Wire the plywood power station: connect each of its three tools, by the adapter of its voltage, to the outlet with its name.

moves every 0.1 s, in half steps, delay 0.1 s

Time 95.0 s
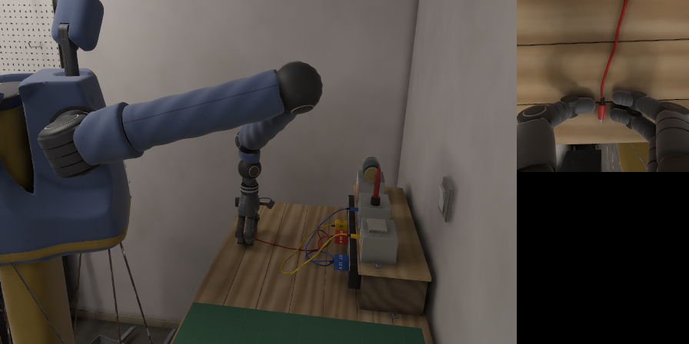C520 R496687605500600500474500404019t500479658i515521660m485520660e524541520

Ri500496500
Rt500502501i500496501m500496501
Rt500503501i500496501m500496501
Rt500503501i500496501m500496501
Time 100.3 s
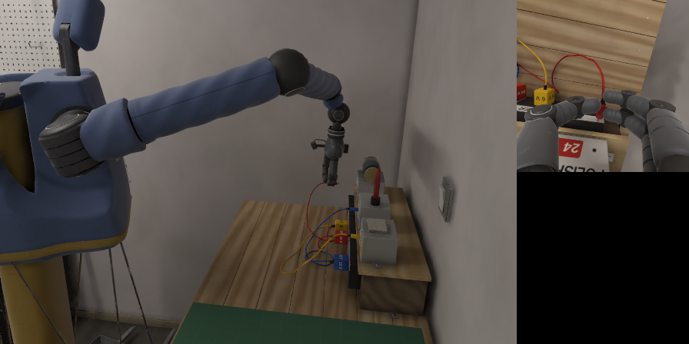C520 R570649645493600501507499600002t500485659i515509661m485511661e519536550

R539498493
R525498495
R512498501
R503498502498500499500
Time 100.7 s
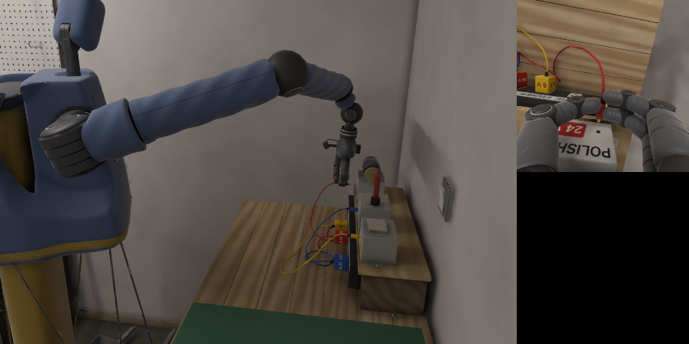C520 R579648643493600501508499600002t500485659i515509661m485511661e518537556

hold
hold
hold
R508498498500496500500
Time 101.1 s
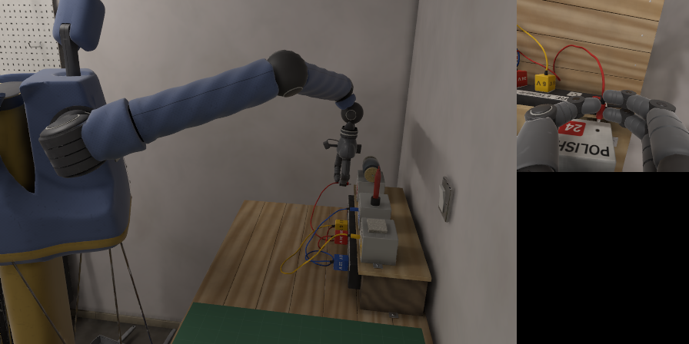C520 R579649643493600501508500600002t500485659i515509661m485511661e518537557

R516496499500494500500
R514496500500496500500
R510498500500496500500
R508504498
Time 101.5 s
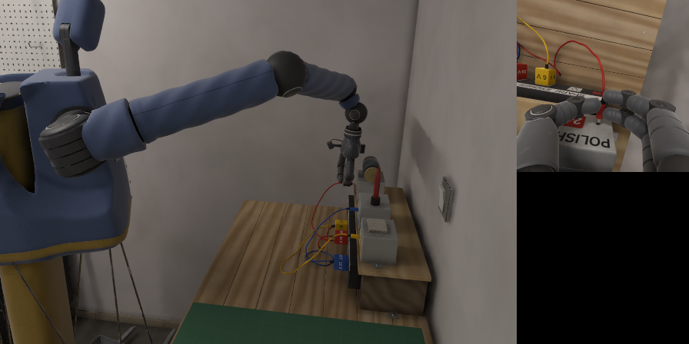C520 R583648643493600501504499600002t500485659i515509661m485511661e518538559

R508510498499500497500
R510506500
R511498498
R514496497i500496497
